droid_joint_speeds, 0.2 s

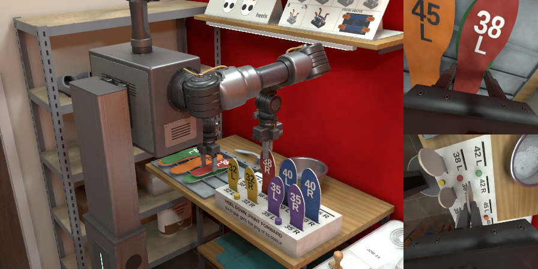R joints 98 15 -119 105 -62 0 -88, 483 -126 986, 0 0 -100, 100 -7 0, 4. L joints 70 26 -115 73 -53 -9 -42, 520 259 785, 0 0 -100, -2 -100 0, 64. Torso joints 860. Base. Camera -682 -1155 1722, 59 71 -39, 76 -65 -4

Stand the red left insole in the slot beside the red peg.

[-0.11, -0.02, -0.04, -0.07, 0.04, -0.08, -0.05, 1.00, 0.16, 0.22, 0.01, 0.54, 0.10, -0.25, 0.03, 0.50, 0.002, 0.000, 0.000, 0.00]
